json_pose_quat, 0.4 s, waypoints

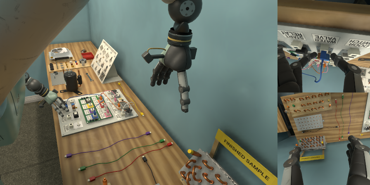R 540 -147 522, 0 0 -100, 0 100 0, 126, tips 0 -75 145, 23 74 147, 0 74 147, -23 74 147. L 218 566 51, 64 -6 -77, -2 100 -9, 36, tips 0 28 144, 23 -103 128, 0 -26 146, -23 -103 128. Base. Camera 262 -539 807, 34 78 -53, 92 -38 5
{"right": {"position": [0.540, -0.147, 0.522], "rotation": [0.001, 0.000, -1.000, 0.001], "gripper": 0.126, "thumb": [0.000, -0.075, 0.145], "index": [0.023, 0.074, 0.147], "middle": [0.000, 0.074, 0.147], "ring": [-0.023, 0.074, 0.147]}, "left": {"position": [0.218, 0.566, 0.051], "rotation": [0.340, -0.025, 0.939, -0.039], "gripper": 0.036, "thumb": [0.000, 0.028, 0.144], "index": [0.023, -0.103, 0.128], "middle": [0.000, -0.026, 0.146], "ring": [-0.023, -0.103, 0.128]}, "base": [0.000, 0.000, 0.000]}

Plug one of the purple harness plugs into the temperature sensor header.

{"right": {"position": [0.540, -0.146, 0.522]}, "left": {"position": [0.212, 0.565, 0.063], "gripper": 0.031, "thumb": [0.000, 0.026, 0.144], "index": [0.023, -0.102, 0.129], "middle": [0.000, -0.023, 0.146], "ring": [-0.023, -0.102, 0.129]}}
